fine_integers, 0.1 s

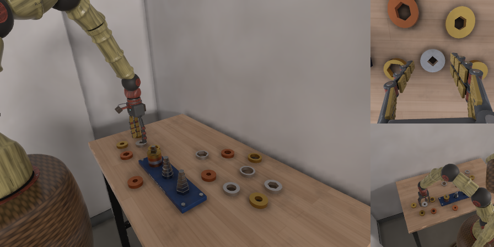R 598 149 49, 0 0 -100, 25 97 0, 76. Base. Camera 3 -643 533, 70 58 -41, 62 -79 -6
59753,14926,4870,3898,31166,26,7589,0,0,0

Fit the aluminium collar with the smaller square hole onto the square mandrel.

60046,14918,3003,3900,31182,11,3988,-4,1,0
